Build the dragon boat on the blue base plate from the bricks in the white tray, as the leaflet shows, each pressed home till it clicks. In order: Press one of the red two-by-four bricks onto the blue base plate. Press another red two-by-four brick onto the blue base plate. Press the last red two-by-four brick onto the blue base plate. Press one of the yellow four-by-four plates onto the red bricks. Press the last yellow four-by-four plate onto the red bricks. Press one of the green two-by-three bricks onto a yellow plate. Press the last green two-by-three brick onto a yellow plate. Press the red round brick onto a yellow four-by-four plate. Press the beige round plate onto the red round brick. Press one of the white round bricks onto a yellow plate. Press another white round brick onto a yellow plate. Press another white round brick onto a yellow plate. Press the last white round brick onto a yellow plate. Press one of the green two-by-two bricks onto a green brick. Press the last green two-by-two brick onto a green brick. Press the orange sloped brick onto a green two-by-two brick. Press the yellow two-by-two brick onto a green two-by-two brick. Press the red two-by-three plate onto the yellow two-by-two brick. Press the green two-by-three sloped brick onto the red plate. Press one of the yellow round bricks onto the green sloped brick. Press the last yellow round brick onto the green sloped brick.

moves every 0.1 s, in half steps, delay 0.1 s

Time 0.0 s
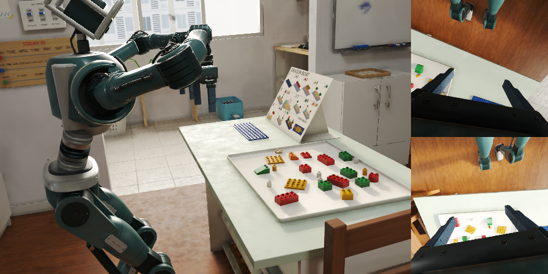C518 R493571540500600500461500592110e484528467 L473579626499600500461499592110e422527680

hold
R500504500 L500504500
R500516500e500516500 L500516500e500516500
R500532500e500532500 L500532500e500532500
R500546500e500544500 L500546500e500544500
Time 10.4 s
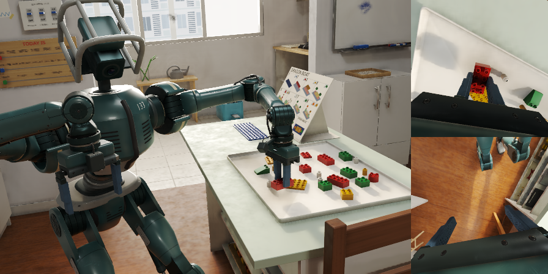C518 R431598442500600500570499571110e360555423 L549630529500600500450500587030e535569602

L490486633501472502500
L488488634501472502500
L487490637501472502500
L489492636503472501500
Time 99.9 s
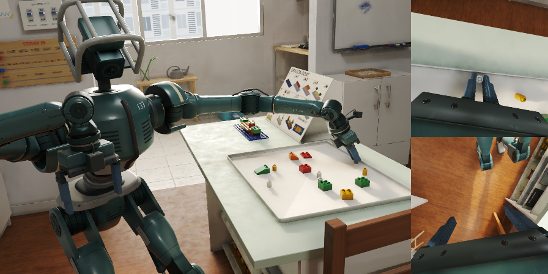C518 R431598442500600500570500571110e360556423 L626637576546589508514501401014e533583606

L477440535
L454450570
L438460599500498500500
L430472608
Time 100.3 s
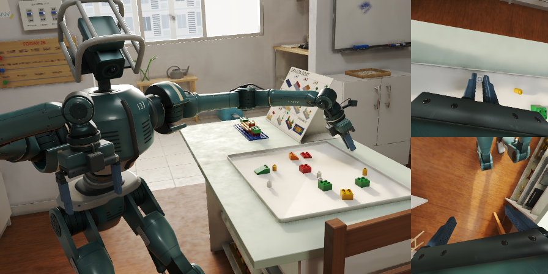C518 R431598442500600500570499571110e360556423 L621626583546588508514501401014e529580614

L425480614499498503500
L424484617499498503500e413472588
L425488614
L424490617500496500500
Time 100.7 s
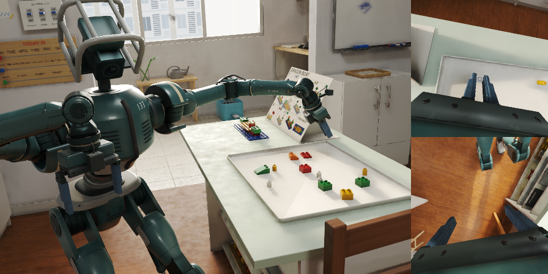C518 R431598442500600500570499571110e360556423 L606621606546588508516501401014e513574634

L424492617
L424492617e403480548
L426494613499498503500e408490538
L426494616e407496531
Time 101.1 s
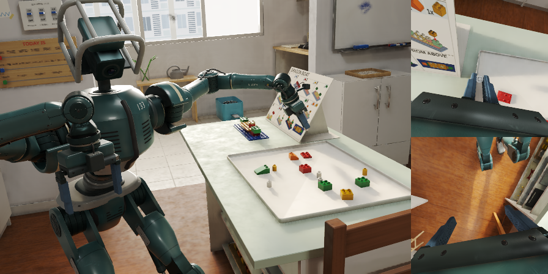C518 R431598442500600500570499571110e360556423 L588618634546588509518501402014e488568649

L426496613500498500500e416498523
L426496616502496499500e417500518
L424498617e421508513
L426498616e433512508
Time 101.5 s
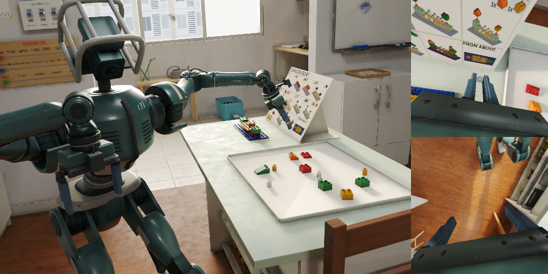C518 R431598442500600500570499571110e360556423 L573617658546588510520501402014e471569653

L427500615500498500500e442514505
L426502613500496500500e450518503
L425506614
L426510613501498502500
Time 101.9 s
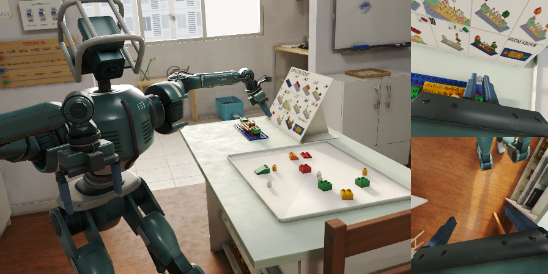C518 R431598442500600500570499571110e360556423 L559617679546588510521501402014e461571654

L433514605501498502500
L443522587
L466532551
L488538519
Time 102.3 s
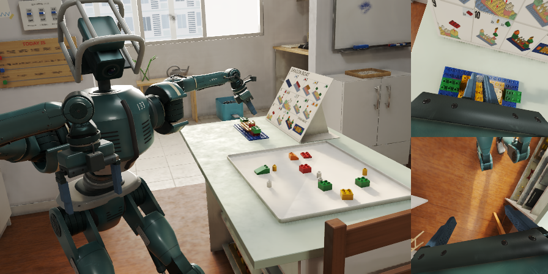C518 R431598442500600500570499571110e360556423 L545620700545589510522500402014e457575654

L499526503
L502510499500498500500
hold
hold
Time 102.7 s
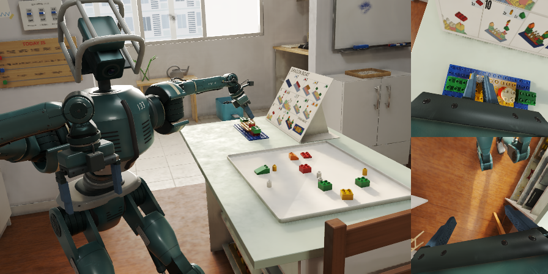C518 R431598442500600500570499571110e360556423 L543625703545589511523501403014e457577654

L500506500e500508500
L501512497e500514500
L501510497
L500506500
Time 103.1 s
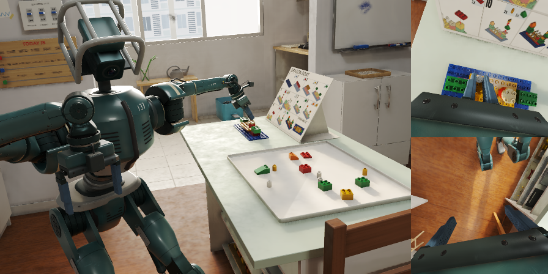C518 R431598442500600500570499571110e360556423 L543627702545589511523501403014e457579653

hold
L500502500
L502502499
L500502500
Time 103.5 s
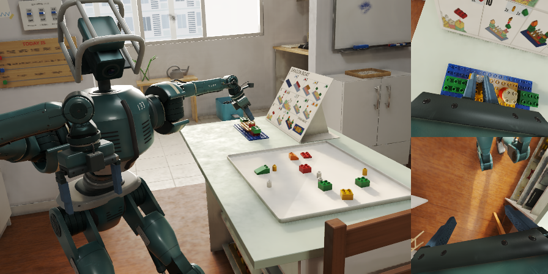C518 R431598442500600500570500571110e360556423 L543628703545589511523501403014e457579653

L500504500
L500506500
L500510500
L500514500
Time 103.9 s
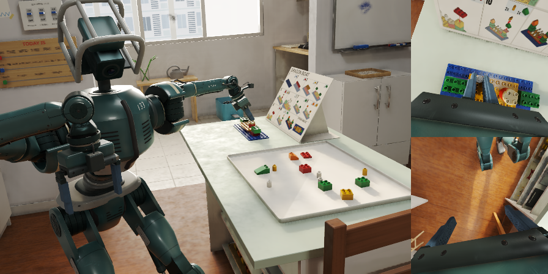C518 R431598442500600500570499571110e360556423 L543628703545589511523501403014e457580653

hold
hold
L500504500
L500502500500500500510
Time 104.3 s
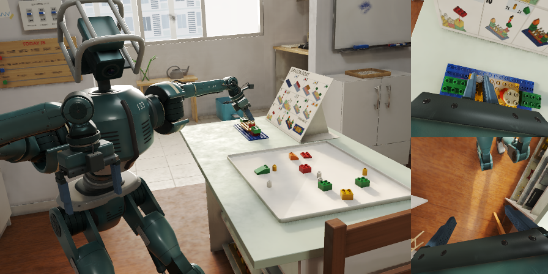C518 R431598442500600500570499571110e360556423 L543629703545588511523501403014e457580653

L500500500500500500506
hold
hold
hold
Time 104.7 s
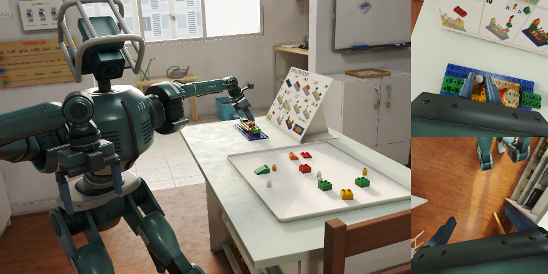C518 R431598442500600500570499571110e360556423 L543629703545588511523501403024e457580653

hold
hold
hold
hold
L500474500
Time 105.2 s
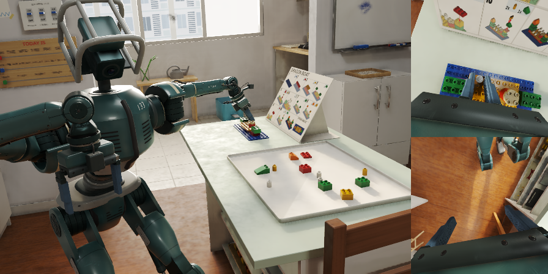C518 R431598442500600500570499571110e360556423 L543629703545588511523501403020e457580653

L502450492501500502504
L514450449499502503500
L527464406498502504500
L534480376499502505500e490472499
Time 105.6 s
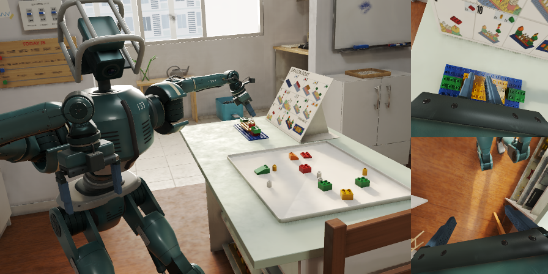C518 R431598442500600500570500571110e360556423 L546620693544589511522501402024e455573653

L536488368499502505500e499474498
L538492362497502507500e513474499
L538496362497502507500e528474499
L539496364497504507500e539474499
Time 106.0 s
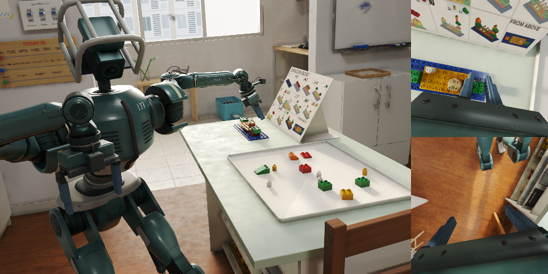C518 R431598442500600500570500571110e360556423 L553618668540591510521501402024e455569653

L538500362497504507500e553478498
L538500362497502507500e563482496
L538500362499502505500e576490493
L538502362499502505500
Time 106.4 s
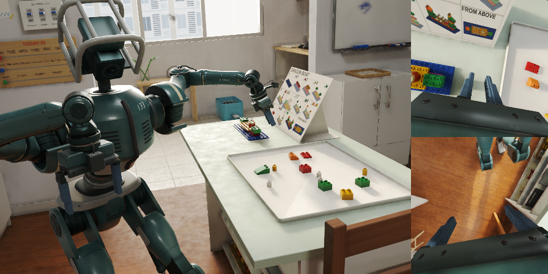C518 R431598442500600500570500571110e360556423 L562618636536593508519501402024e470564652

L539504364497502507500
L537504365497502507500
L537504365499504505500e607518467
L538504367499504505500e610532458
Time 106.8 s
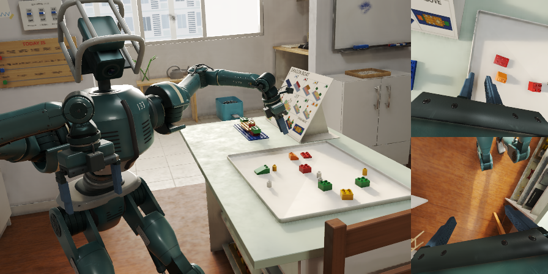C518 R431598442500600500570500571110e360556423 L569619607532595507518501402024e491564647

L540506366499502505500
L537508365499502505500
L537510365499502505500
L538512367499502505500
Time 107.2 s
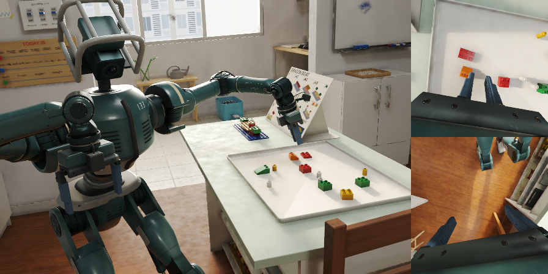C518 R431598442500600500570500571110e360556423 L577620579528596506516501401024e514573633

L538516367499502505500
L533520374499502505500
L529524393499502505500
L519534435
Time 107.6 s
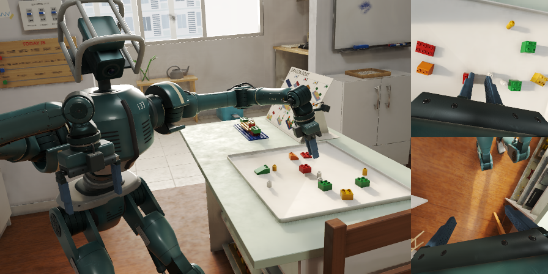C518 R431598442500600500570500571110e360556423 L584625553523597505515502401024e530582612

L508540471
L502528496
hold
L500500500
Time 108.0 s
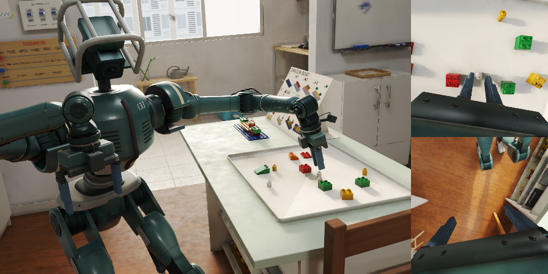C518 R431598442500600500570500571110e360556423 L586630549523597505515502401024e532584609

hold
L500502500
L500516500
L500530500500502500500
L500534500
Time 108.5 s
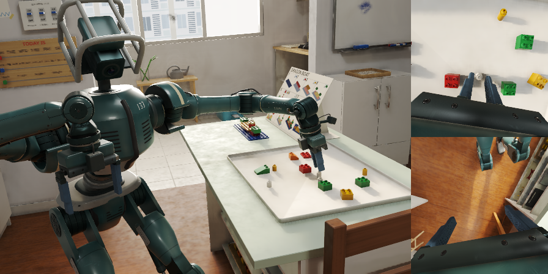C518 R431598442500600500570499571110e360556423 L585632549523597505515501401024e532585609

L498530501
L498516501
hold
L500500500
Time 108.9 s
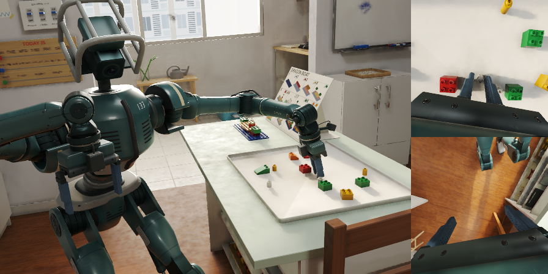C518 R431598442500600500570499571110e360556423 L585637550523597505514501401024e531586610

L500500500500500500475
hold
hold
hold
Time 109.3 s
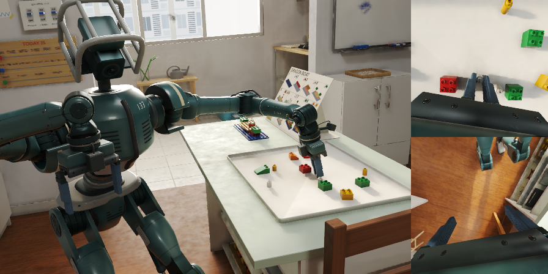C518 R431598442500600500570499571110e360556423 L585637550523597505514501401015e531586610

hold
hold
L498478508
L491458524
L477452559500498500500
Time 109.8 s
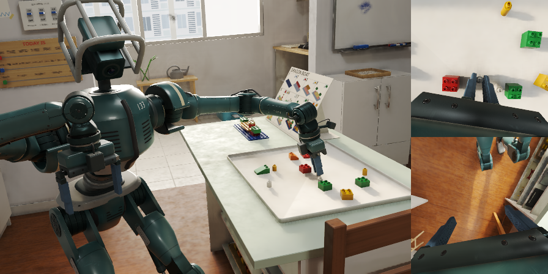C518 R431598442500600500570499571110e360556423 L585633552523597505514501401014e530584612

L467460591
L459468617500498500500
L454474624498498501500
L453478630e405446591
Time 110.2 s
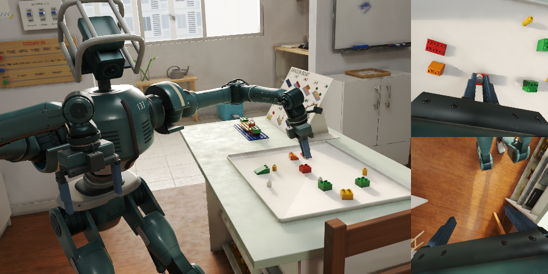C518 R431598442500600500570499571110e360556423 L578626571524597505515501401014e522577625

L453482627501498502500
L453484627501496502500
L453484630
L454486629e393468544
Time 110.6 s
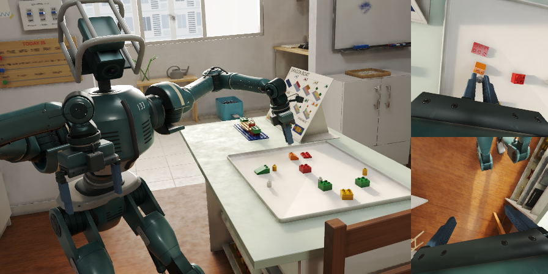C518 R431598442500600500570499571110e360556423 L568622598523597505517501401014e501566642

L454488631500498500500e391478536
L454490631500496500500e399488527
L454490631e410494518
L454492631e416498512
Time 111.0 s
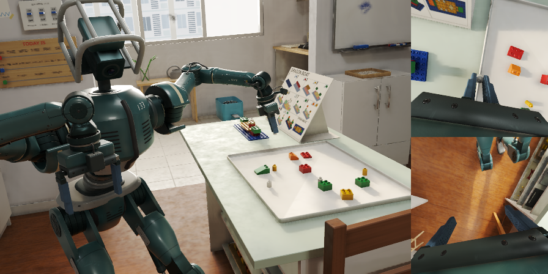C518 R431598442500600500570499571110e360556423 L557619629523597505519501402014e474561651

L453494630500498500500e424502507
L453496630500496500500e437506504
L454498631e450512503
L454500631501498502500e461512501
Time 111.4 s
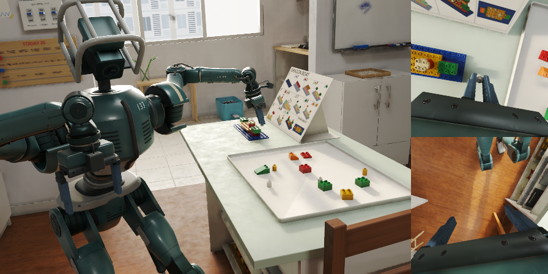C518 R431598442501600500570499571110e360556423 L548618653523597505520500402014e462562652

L454502631503498501500e472514501
L454506629503498501500e482518502
L454510629
L459518617500498500500
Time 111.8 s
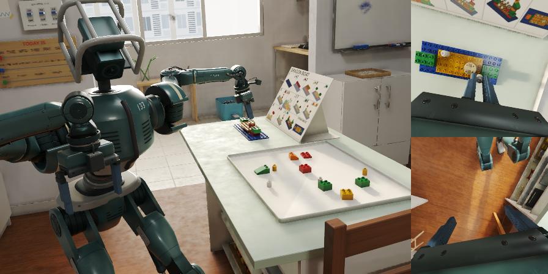C518 R431598442500600500570499571110e360556423 L539619680522597505521500402014e455565653

L465524604
L476530568503498501500
L487532541
L498520515
